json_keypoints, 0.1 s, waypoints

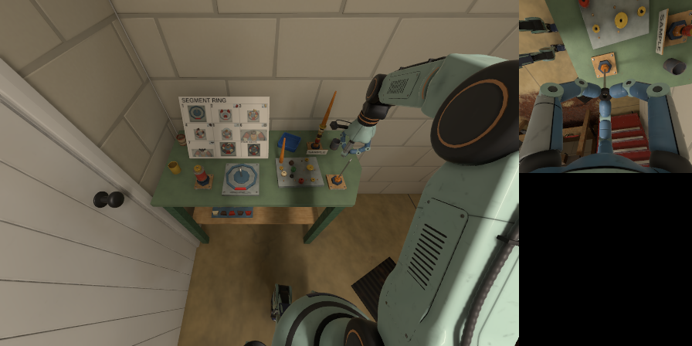R 550 -32 209, 0 1 -100, 84 -54 0, 15, tips 0 -16 132, 13 7 132, -13 7 132. Base. Camera 42 223 713, 57 10 -82, 18 -98 0
{"arm": {"points": [549.2, -33.2, 328.7, 535.0, -22.5, 208.7, 564.6, -41.4, 208.7], "thumb": [0.0, -16.1, 132.3], "index": [13.2, 7.5, 131.9], "middle": [-13.5, 7.5, 131.7]}, "base": [0.0, 0.0, 0.000]}

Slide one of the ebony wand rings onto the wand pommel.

{"arm": {"points": [547.6, -59.2, 330.7, 539.0, -53.4, 210.7, 555.9, -64.2, 210.7], "thumb": [0.0, -14.3, 130.8], "index": [8.9, 4.9, 129.4], "middle": [-8.9, 5.7, 129.3]}, "base": [-0.4, -0.1, 0.000]}
